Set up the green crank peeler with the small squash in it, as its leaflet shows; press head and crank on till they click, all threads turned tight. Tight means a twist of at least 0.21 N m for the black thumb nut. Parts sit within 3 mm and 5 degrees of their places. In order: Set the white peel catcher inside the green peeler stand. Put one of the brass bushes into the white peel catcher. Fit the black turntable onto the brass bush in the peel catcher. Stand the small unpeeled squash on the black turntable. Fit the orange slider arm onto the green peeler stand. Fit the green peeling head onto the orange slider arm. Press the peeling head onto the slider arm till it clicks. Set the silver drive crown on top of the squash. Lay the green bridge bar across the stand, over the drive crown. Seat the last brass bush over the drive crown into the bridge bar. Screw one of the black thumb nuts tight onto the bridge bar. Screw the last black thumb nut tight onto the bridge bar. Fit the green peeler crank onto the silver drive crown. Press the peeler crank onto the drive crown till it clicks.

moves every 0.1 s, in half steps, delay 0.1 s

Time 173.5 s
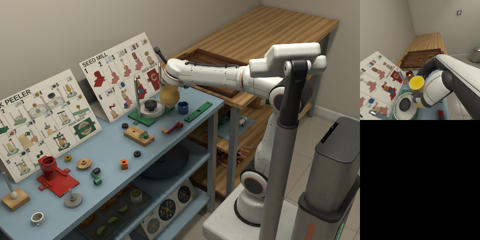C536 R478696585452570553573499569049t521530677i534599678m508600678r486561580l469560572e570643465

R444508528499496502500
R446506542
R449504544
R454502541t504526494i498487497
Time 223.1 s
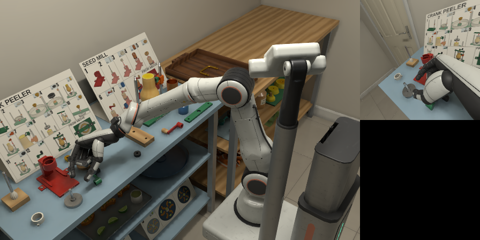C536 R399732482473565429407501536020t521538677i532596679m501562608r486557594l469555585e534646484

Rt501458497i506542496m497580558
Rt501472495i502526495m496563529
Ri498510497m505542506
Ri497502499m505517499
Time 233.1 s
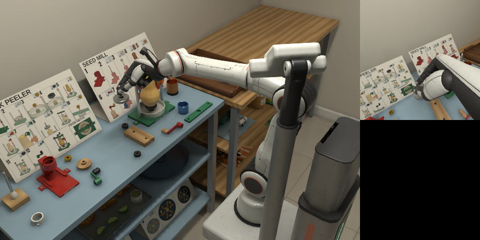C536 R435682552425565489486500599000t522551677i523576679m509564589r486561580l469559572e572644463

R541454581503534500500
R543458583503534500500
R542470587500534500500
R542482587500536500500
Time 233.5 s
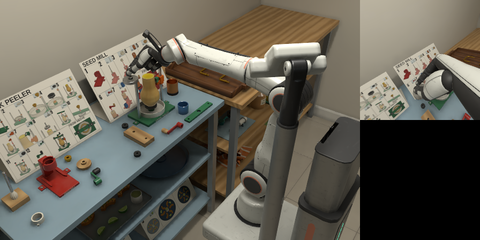C536 R444672571424565508510500600000t522551677i523576679m509564589r486561580l469559572e569643464

R540502583501536498500
R538518579501536498500
R534532571501532498500
R530540560503528500500
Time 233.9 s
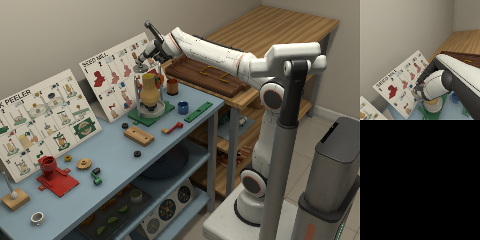C536 R452672590429565526535500594000t522551677i523576679m509564589r486561580l469559572e564642469

R520542540503520500500
R510542523501514498500
R504536511
R503528502
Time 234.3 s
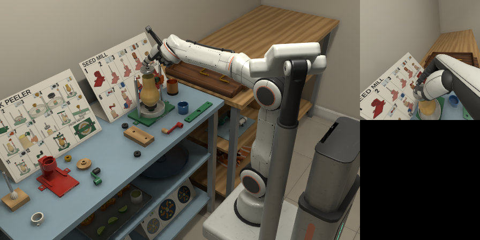C536 R457681600434565537548499588000t522551677i523576679m509564589r486561580l469559572e560642472

R503514500
hold
hold
hold
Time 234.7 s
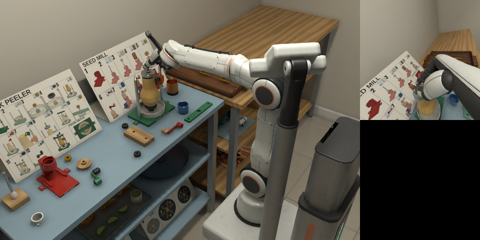C536 R457685600434565538549499587000t522551677i523576679m509564589r486561580l469559572e560642473

hold
hold
R498500499
hold
hold
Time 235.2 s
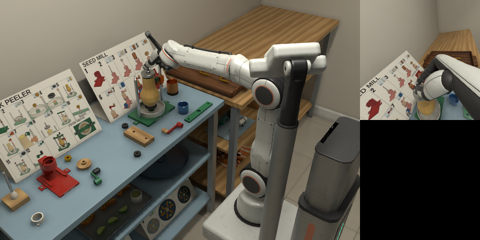C536 R457685600434566537549499587000t522551677i523576679m509564589r486561580l469559572e559642473

hold
R504498498503500502500
R504498495508500503500
R503498492510500503500
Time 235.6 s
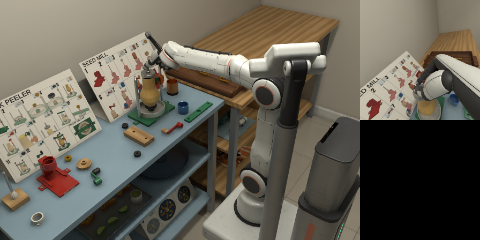C536 R457685600434564539549497587000t522551677i523576679m509564589r486561580l469559572e560642472

R502496494510500503500
hold
R503498500
hold
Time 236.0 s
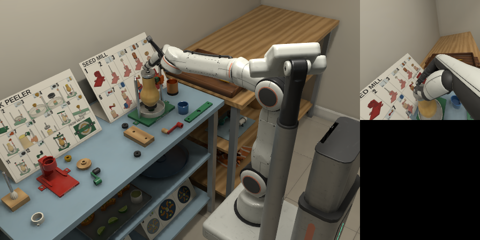C536 R457684599433561542549494587000t522551677i523576679m509564589r486561580l469559572e561642471

hold
R501502498501500498500
R501508498500500497500
R501512498
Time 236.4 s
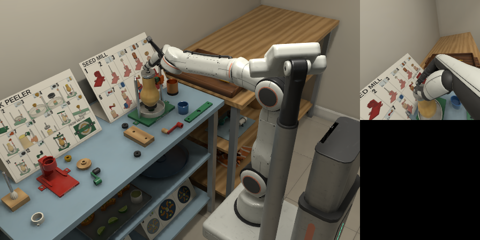C536 R457685599433562542549493587000t522551677i523576679m509564589r486561580l469559572e561642471

R501512498
R501510498
R503506500
R503502500
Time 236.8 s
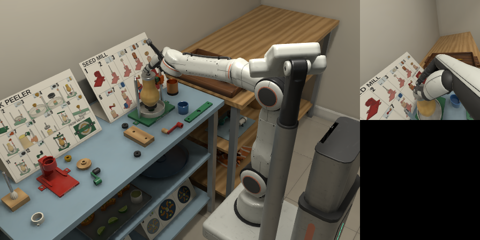C536 R457688599434562542549494587000t522551677i523576679m509564589r486561580l469559572e561642471

hold
hold
R500500500t501506498i501493498
Rt499500500i500499500
Rt500499500i500501500
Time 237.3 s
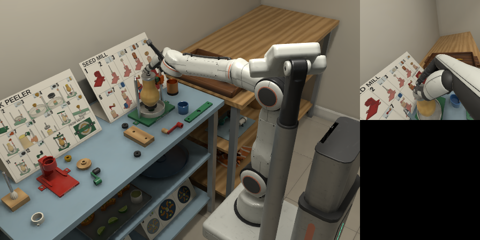C536 R457688599434562542549494587000t522551677i523576679m509564589r486561580l469559572e561642472

Rt500499500i500501500
Rt501498500i500502500
Rt501498500i500503500
Rt500496500i499508499m500498504r500497504l501498504
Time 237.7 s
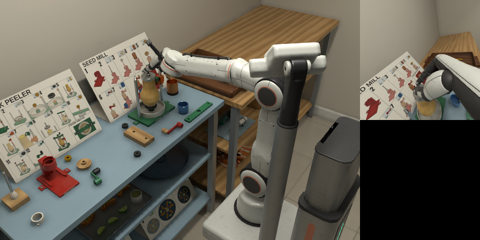C536 R457688599434562542549494587002t521548677i523578679m509564589r486561580l469559572e561642472

Rt500498500i499507499m500499505r500496505l500498504
Rt500501500i499505500m500498511r500497510l501497508
Rt500503500i500501500m500501507l500499505
R508496496t500497500i499505500m500501506r500499505l500500505
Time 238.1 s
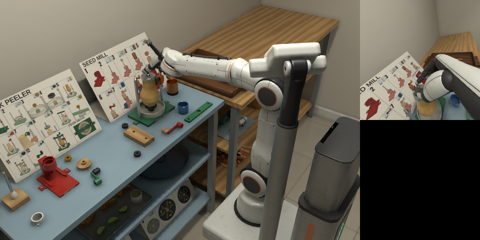C536 R457688599434562542549494587007t521546677i522585678m509562595r486557585l469557577e561642472

R517490490m500500503r500500503l500500502
R530482483m500500503r500500503l501500502
R542474477m500500503r500500503l501500502
R545474477m500500502l501500502
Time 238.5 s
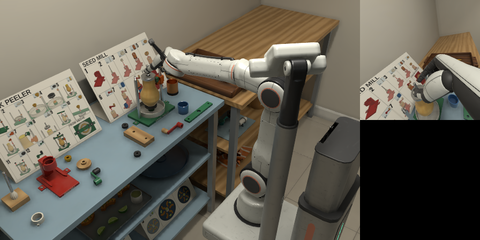C536 R461686597434562542549493587012t521543677i522589678m509563602r486557592l469556582e564642469

R536478479m500499502l500499502
R520488487
R508496496
Rl501500500
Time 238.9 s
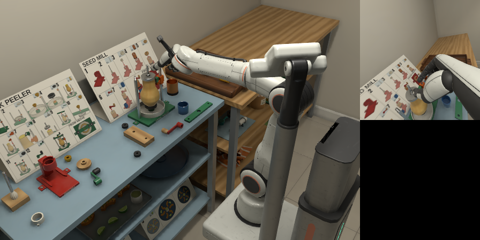C536 R468682593434562542549493587012t521543677i522590678m509562605r486557594l469555584e570643462

hold
hold
Rt500498500i500503500
Rt500486503i499517503
Rt500466503i499538503
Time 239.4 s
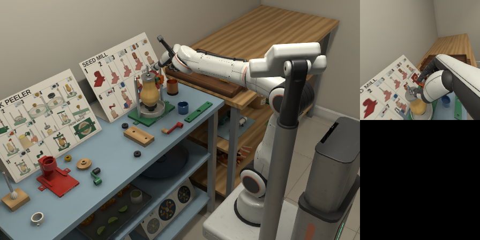C536 R468682593434562542549494587013t521543677i522590678m509562605r486557594l470556584e570643462

Rt500454500i499544500
Rt500456495i501540494
hold
Ri501511497
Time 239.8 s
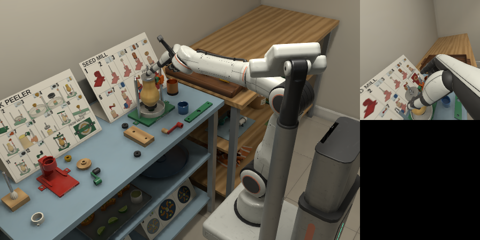C536 R468682593434562542549494587082t521497678i521637679m509562605r486557594l470556584e570643462

hold
hold
R509508502498494496500t500507502i500498501
R518516503498488493500t500513502i499491502
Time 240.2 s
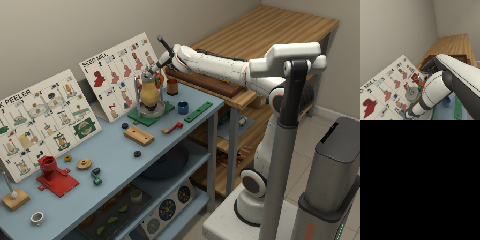C536 R468682593434562542549494587099t521484675i522648676m509562605r486557594l470556584e570643462

R521520506499484492500t500517501i499489501
R521520506499482492500t500512500i500489500
R521520506498484493500t500510500i500490500
R519518504498486493500t500511500i500488500
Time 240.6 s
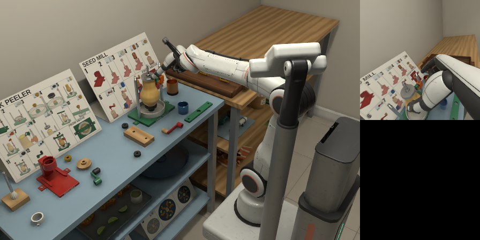C536 R472686594433567533538492592076t521501677i521635678m509562605r486557594l470556584e569644460

R516516505499488492500t500513500i500488500
R516516505500488493500t500511500i500489500
R515516504499488494500t500509499i500488499
R515514504499488494500t500508494i500488492
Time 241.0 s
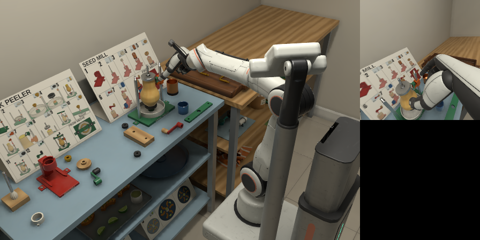C536 R476691594434571526528492596055t521515677i521621678m509562605r486557594l470556584e568644459

R515514504498490493500t500509487i500488485
R515516504498490493500t500508486i502489480
R515516504499488494500t500504491i502491486
R515514504499488494500t502505490i502497494
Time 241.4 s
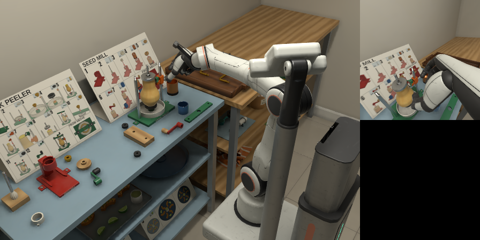C536 R479694595435574519520492598035t521527665i522603663m509562605r486557594l470556584e567643459

R515514504499488494500t502507494i500498499
R515516504500488493500t501506494i500499500
R516518505500488493500t501503498
R516518505499486494500t500501499
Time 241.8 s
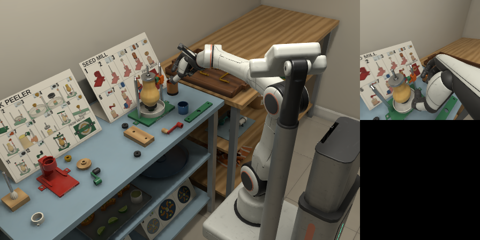C536 R482698595437577513510492599025t523534656i524599656m509562605r486557594l470556584e565643460

R516518505499484492500
R519520504500484490500
R521522506499482492500
R522526507499480492500
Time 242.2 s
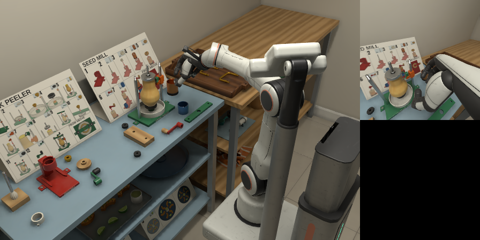C536 R486703596441581506498492600024t523535655i524598656m509562605r486557594l470556584e563643463

R525528506503480490500
R526532505503478490500
R528532506501476488500
R531536508501474486500
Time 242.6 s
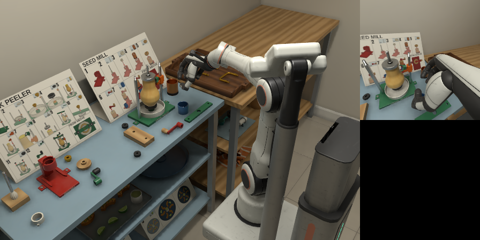C536 R491709597447585497482492598024t523535655i524598656m509562605r486557594l470556584e560642469

R531538508504472485500
R532542507505470484500
R537544508505468484500
R537546508505466484500
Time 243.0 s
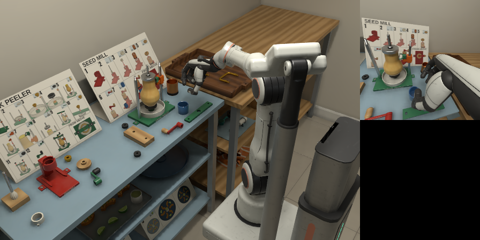C536 R498718598458590489461493592024t523535655i524598656m509562605r486557594l470556584e558642477

R537546508506466485500
R535546507509466484500
R535546507509468484500
R536544505506468485500
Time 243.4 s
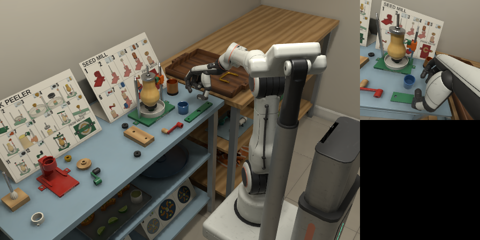C536 R507729600473595485438495578024t523535655i524598656m509562605r486557594l470556584e558643488

R529536504504474488500
R520524503504482491500
R512512501504490495500
hold
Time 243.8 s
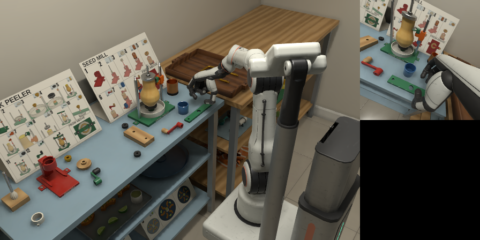C536 R514737601485598485423498564024t523535655i524598656m509562605r486557594l470556584e558645495

hold
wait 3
R500500497
hold
hold
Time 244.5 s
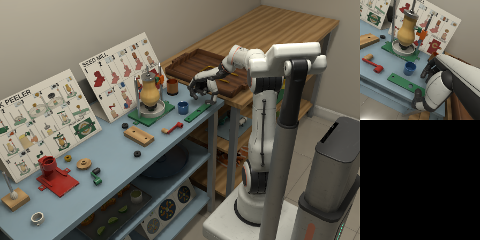C536 R515737601485598485422498563024t523535655i524598656m509562605r486557594l470556584e558645495

hold
R496508492
R492518487
R489530484500502500500
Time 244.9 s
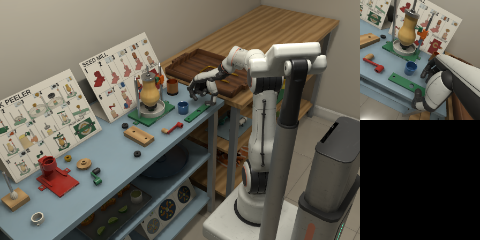C536 R514739600485598485422498563024t523535655i524598656m509562605r486557594l470556584e558645495

R489540482
R489538484
R494532488t501503500i500497500
R498526493t501505500i501495500
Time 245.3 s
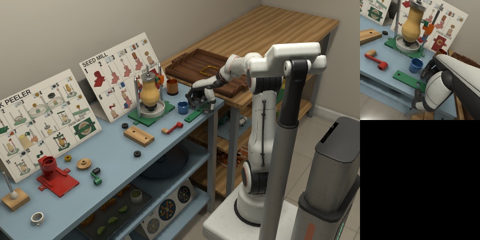C536 R512747597485598485423498564024t523535655i524598656m509562605r486557594l470556584e558645495

R500522497
Rt501503500i501495500
R500508497t500502500i500495500
Ri499500500
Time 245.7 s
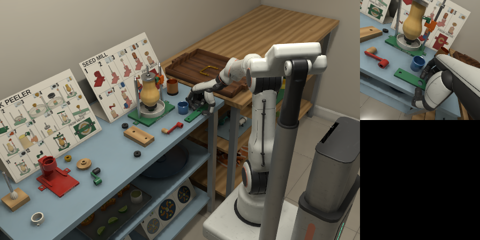C536 R512750596486598485423498564017t525539654i525593657m509562605r486557594l470556584e557645496

R498508499500500500500t500502501
Rt499500500i500498499
Rt500504499i501493498m500500497r500501497l500500498
Rt500507498i502490497m500499495r500500496l501500496
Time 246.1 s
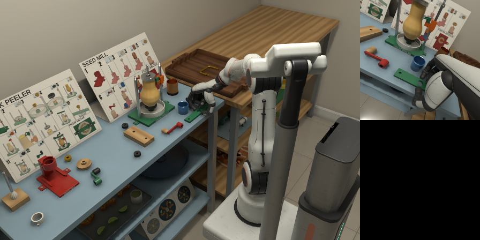C536 R512750596486598485423499564016t524540653i524591656m509562605r486557594l470556584e557645496

Rt500509498i501491497r500500496
R500504497t500510498i501491497m500500495r500500496l501501496
R500500497m500500495r500500496l501501496
R500494500t501510498i502491497r500500496
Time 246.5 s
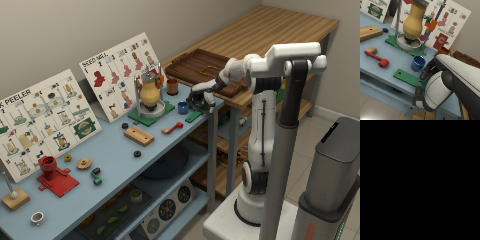C536 R512750596486598485423499564013t524541653i525589656m509561598r486557587l470556579e557645495

R500486500m500500496r500501496l500501497
R500478500t501508498i501492497m500500496r499501496l500501497
R498474499t501507498i501493497m500500496r499501496l500501497
R497472500501500498500t501504499i500496499m500501496r499501496l500501497
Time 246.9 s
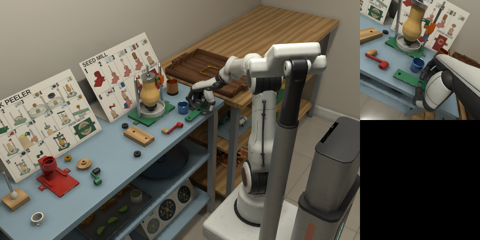C536 R511747596486598485423498564013t524541654i525589656m509561593r486558583l470558575e557645495

R490460500t501505498i501495498
R483446500t501506498i501494498m500502498r500502498l500501498
R473428500t501507497i501493497r500502499l500501499
R464414501t501508497i501492497r500502499
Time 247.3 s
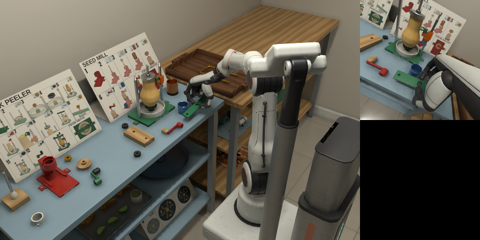C536 R509738596487598486423499564014t524541655i525588657m509563590r486559580l469559572e557644492

R462406501t501510496i501491496r499502499
R460404503i502491496
R460404503t501512496i502489496
R459404501
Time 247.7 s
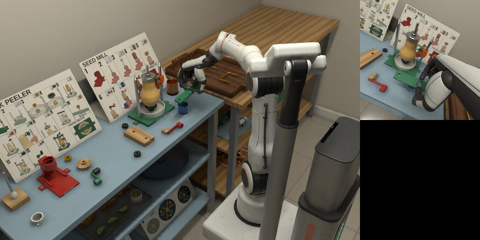C536 R500717597487598486423499564014t525541655i525588657m509563589r485561579l469559572e557643489

R462406501
R462406501
R456408502
R450412503
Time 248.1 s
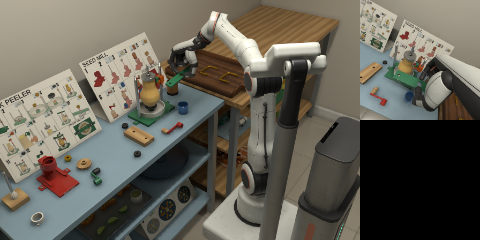C536 R491697598487598486423499564013t525541655i525588657m509563589r485561579l469559572e555644490

R440418503499498502500
R432430504
R419452504
R409470504
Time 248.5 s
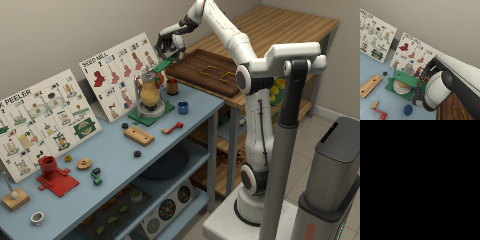C536 R477680599487598485423499563013t525541655i525588657m509563589r485561579l469559572e551646497

R409488504
R419498504
R442512504
R469524502
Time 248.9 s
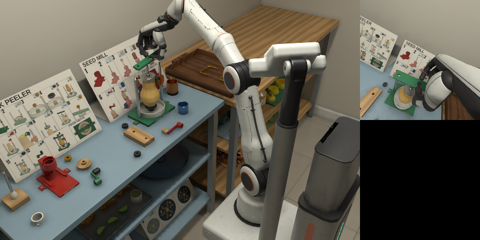C536 R458679600488598485422500563013t525541655i525588657m509563589r485561579l469559572e542650506

R488528499
R498524499
R501512498
hold
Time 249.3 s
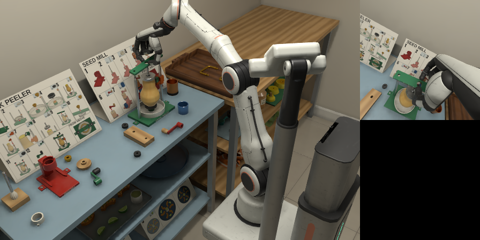C536 R455685600487598485423499563013t525541655i525588657m509563589r485561579l469559572e541650506

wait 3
R503498500
hold
R504496498
hold
